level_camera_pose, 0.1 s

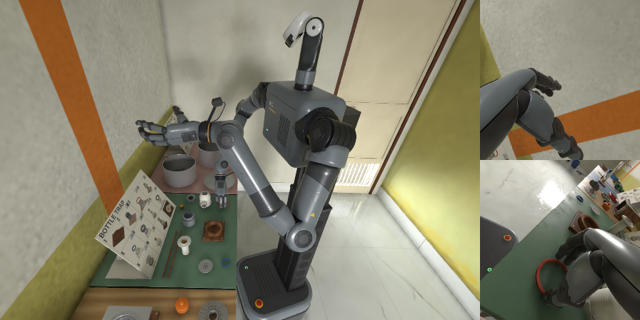R -65 912 947, 0 100 0, 5 0 -100, 55, tips 17 11 124, 27 83 124, 6 83 124, -13 40 66. L -230 252 607, -75 -14 65, 66 -22 71, 96, tips 17 13 122, 29 -106 123, 6 -107 125, -18 -107 121. Base. Camera 930, 2 54 84, 100 -4 0
R484728487500600500505500400055t500500500i500500500m500500500r500500500 L442563402425486565566478571096t500500500i500500500m500500500r500500500 B500500500

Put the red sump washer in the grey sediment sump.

R484728487500600500505500400050t500504500i500496500m500496500
